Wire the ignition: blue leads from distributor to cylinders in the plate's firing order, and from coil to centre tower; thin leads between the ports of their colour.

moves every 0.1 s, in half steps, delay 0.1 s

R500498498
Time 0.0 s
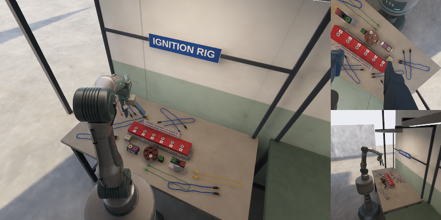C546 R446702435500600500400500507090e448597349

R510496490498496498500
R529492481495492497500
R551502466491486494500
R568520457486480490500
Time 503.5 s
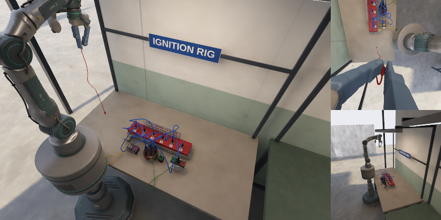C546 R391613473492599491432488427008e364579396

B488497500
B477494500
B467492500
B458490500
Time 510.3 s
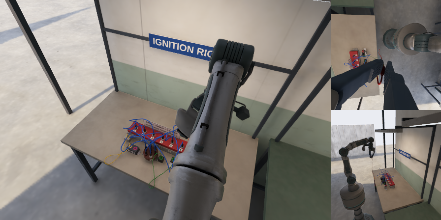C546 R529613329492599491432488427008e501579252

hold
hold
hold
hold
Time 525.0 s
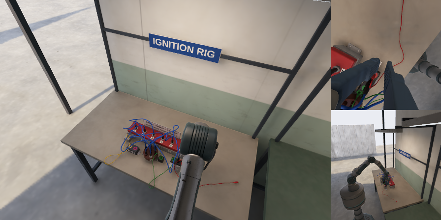C546 R550757384507600495483497401016e527618331

R590510480497490460500
R588514482497490458500
R589514484497490458500
R587512484497490458500
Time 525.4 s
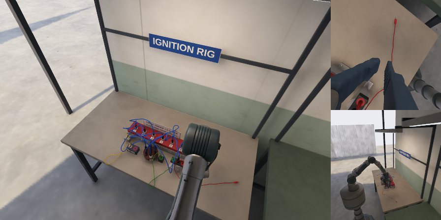C546 R568759379533594494490498401016e529620331

R589512484497490460500
R589512484499490460500
R589512484498490458500
R585512485498488458500
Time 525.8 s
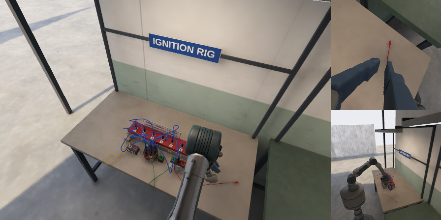C546 R587762376557582496496497400016e533627335

R585514485497488460500
R585516487497490460500
R581528489498490458500
R572540491498490458500
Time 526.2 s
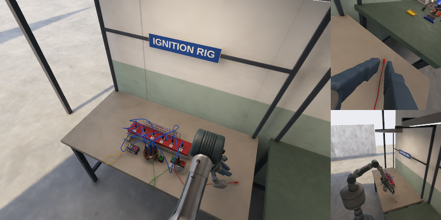C546 R605765373577563499502495400016e539637338

R560548495499490462500
R550548497498490466500
R542546497499492474500
R534540496499494482500
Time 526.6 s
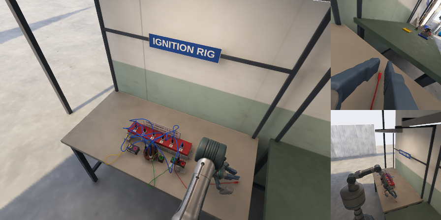C546 R619774372591541504507492401016e546658343

R520522496
R506506499
hold
hold
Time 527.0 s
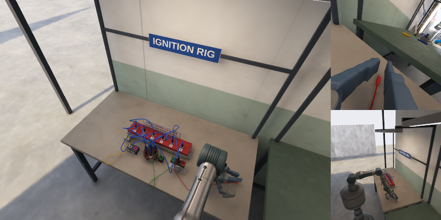C546 R624780372594534506509491401016e549668343

R495522493502502500500
R492544489
R492546491500502500500
R495530497
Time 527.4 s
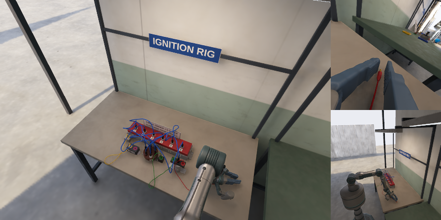C546 R623786371594534505508492401016e549672344

R497520496
R497516496
hold
R498502498500500500503
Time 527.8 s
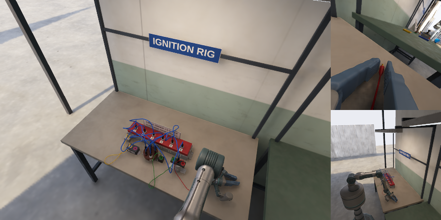C546 R623790371594534504508492401016e549678344

R498502498500500500484
hold
hold
hold
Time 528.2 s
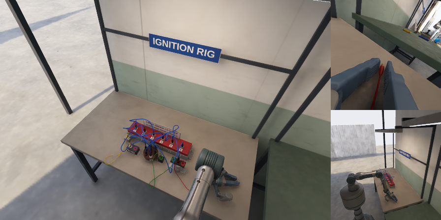C546 R623790370594533504507492401010e549678344

hold
hold
hold
hold
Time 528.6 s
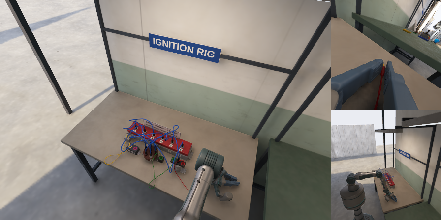C546 R623790371594533504507492401008e549678344

R498476498
R491448496502502502500
R471428487509508506500
R447430477514516512500
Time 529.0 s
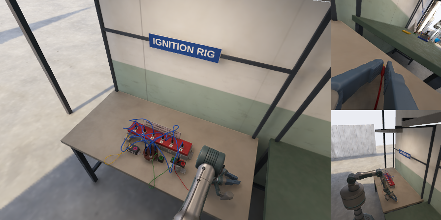C546 R622784370594534504507493400008e549673344

R427440468519522513500
R414452465521526515500
R408460462521526516500
R406462462522526518500
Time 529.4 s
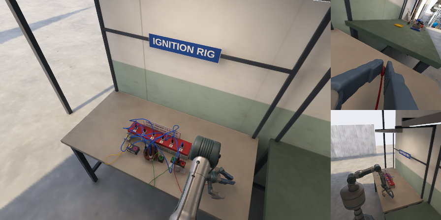C546 R607773364590544496492507401008e541655345

R405462460522526518500
R404464462521528516500
R403470467521528516500
R400476473524526518500
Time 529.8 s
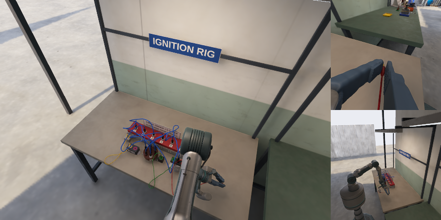C546 R587766357582555488473520406008e529640343

R397484482524526518500
R394490487522526518500
R391494491522526518500
R391494491522526518500
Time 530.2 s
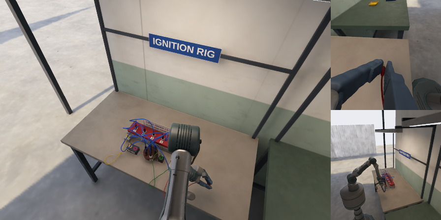C546 R566764353573567485454530416008e517629341

R389494492522526518500
R389494494521524516500
R389494494521524516500
R392496497524524518500
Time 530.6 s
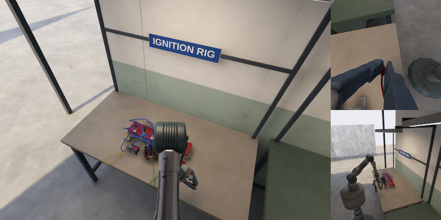C546 R544763352562577485437536431008e505622337

R396498507524526520500
R398502518522526520500
R399506535522526518500
R400508544524524518500
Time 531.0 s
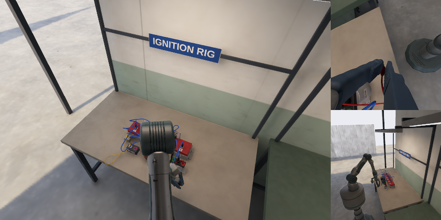C546 R522763354549586488422537450008e495617333

R403508550524524518500
R403508550524524518500
R404510552522524518500
R403510550524524518500
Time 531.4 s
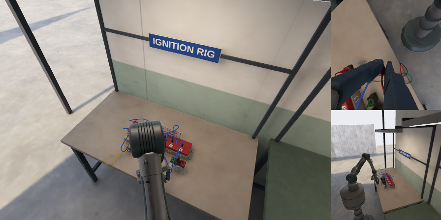C546 R502764364537593495411534470008e486617332

R404508552524524520500
R406506552524524520500
R410508553524524518500
R413510556524526518500
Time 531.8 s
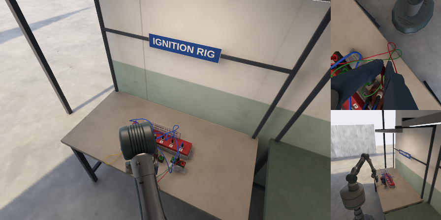C546 R483766375525597505404526491008e479618331

R416514566524524518500
R424518575524524518500
R431522579524524518500
R437522580524524518500
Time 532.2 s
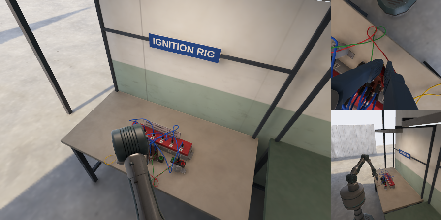C546 R466770389516597516402514512008e473624333

R439522580524522518500
R440520582526522518500
R447516587523520516500
R457510591519518513500
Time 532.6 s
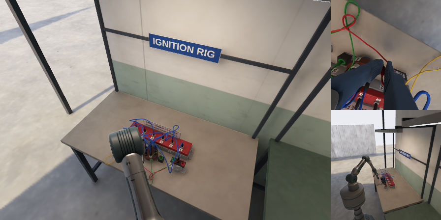C546 R453775406508595530404499529008e468633337

R474500590
R486492582
R496488568502500502500
R499490553
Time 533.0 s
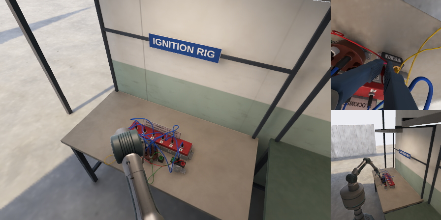C546 R447775424506594535407493535008e467643342

R501492530
hold
hold
hold
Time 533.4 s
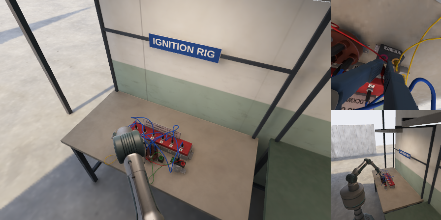C546 R447774430506593535407493535008e467647344

hold
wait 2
R504496497
hold
hold
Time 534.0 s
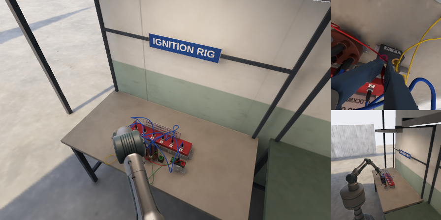C546 R448774430506593535407493535008e467647344

hold
R502498498500484500500
R504500497498468500500
R504500497498462500500
R504500497496462501500
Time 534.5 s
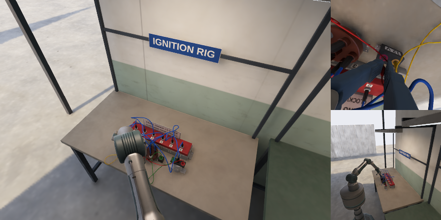C546 R448775430502594535403493525008e469646344

R503502495496462501500
R502502498496460501500
R503502495498460500500
R503502495498460500500
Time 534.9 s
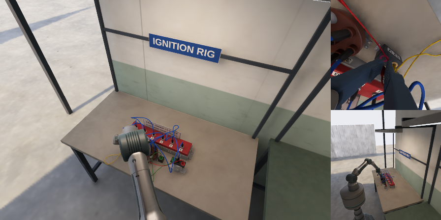C546 R448776429493594532400493498008e473646345

R503502495498460500500
R501500496496462501500
R504498497498476500500
R502498498
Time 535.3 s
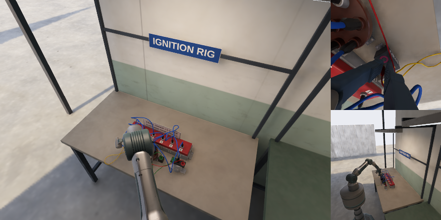C546 R448777429484595527405493470008e476647347

hold
hold
hold
hold
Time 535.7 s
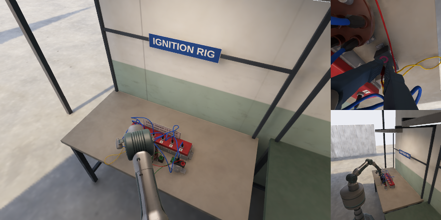C546 R448777429483595527406493467008e476647347

R505504493
R506512491502498498500
R504516491
R501512496
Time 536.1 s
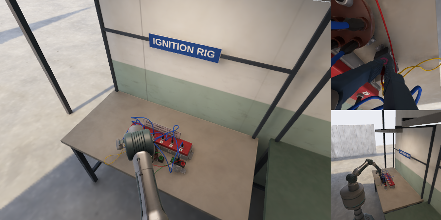C546 R449778428484595527406494466008e476648347

R502508498
R502504498
R502502498
R502502498
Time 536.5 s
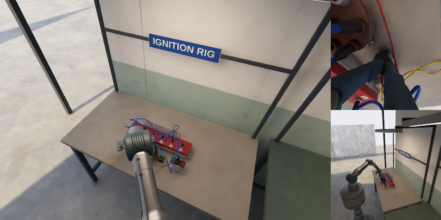C546 R449781428485595527406494466008e476650347

hold
R504502497
R504502499
R502502500
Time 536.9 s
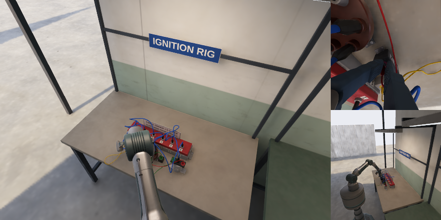C546 R449781428484595527406495466008e476650348

hold
R502502498
hold
hold
R500506498
